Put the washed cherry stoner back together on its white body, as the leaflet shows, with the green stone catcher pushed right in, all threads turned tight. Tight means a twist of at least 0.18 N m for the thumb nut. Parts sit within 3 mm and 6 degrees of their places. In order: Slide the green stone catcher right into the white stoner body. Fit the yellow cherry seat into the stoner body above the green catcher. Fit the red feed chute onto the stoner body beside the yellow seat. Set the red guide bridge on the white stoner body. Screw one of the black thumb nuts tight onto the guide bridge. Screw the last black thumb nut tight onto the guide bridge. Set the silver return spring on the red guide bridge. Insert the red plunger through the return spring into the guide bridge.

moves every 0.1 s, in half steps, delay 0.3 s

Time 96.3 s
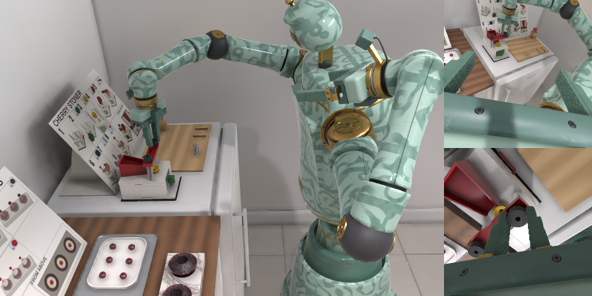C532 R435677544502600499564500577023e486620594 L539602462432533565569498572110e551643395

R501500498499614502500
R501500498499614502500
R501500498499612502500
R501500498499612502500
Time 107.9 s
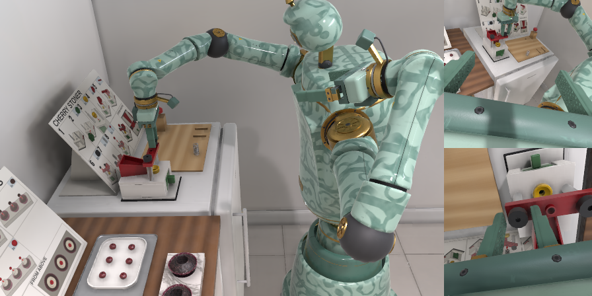C532 R435678544501600498500498400034e487618594 L540602462432533565569498572110e551643395

hold
hold
R503500499500508500500
R503500499500546500500
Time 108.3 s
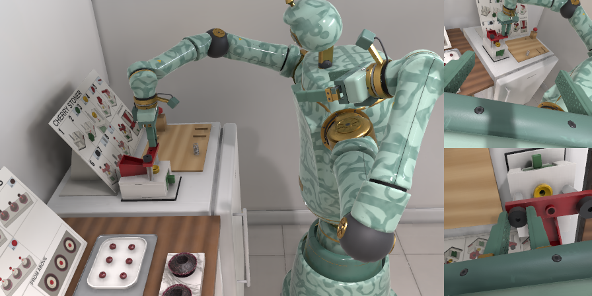C532 R435678544501600498501498400023e487618594 L540602462432533565569498572110e551643395

R503500499500588500500
R503500499500610500500
R502500501500614500500
R502500501498614499500
R503500499498616499500
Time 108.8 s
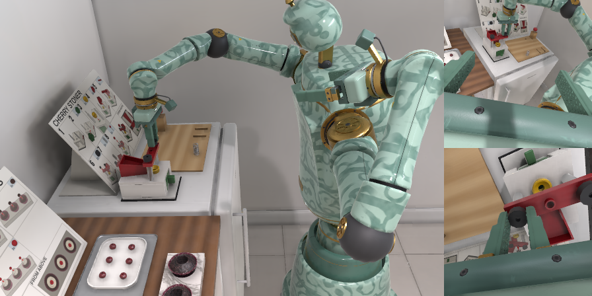C532 R435678544501600499470499405023e487618594 L540602462432533565569498572110e551643395

R503500499500616500500
R503500499499616502500
R503500499499614502500
R503500499499614502500
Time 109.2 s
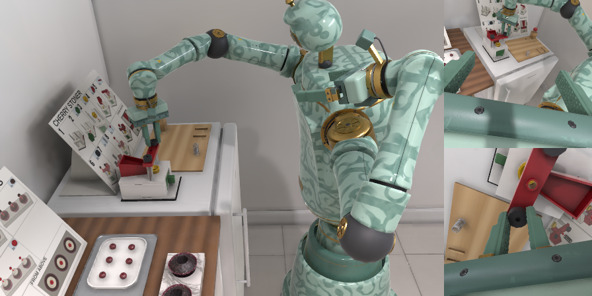C532 R435678544502600499410501457023e487619594 L540602462432533565569498572110e551643395

R503500499499614502500
R503500499499616502500
R503500499500614500500
R503500499500614500500
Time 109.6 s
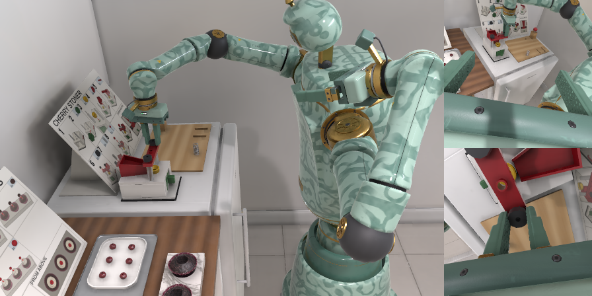C532 R435678544502600499407502537023e486619594 L539602462432533565569498572110e551643395

R503500499500614500500
R503500499499614502500
R503500499499614502500
R503500499500616500500
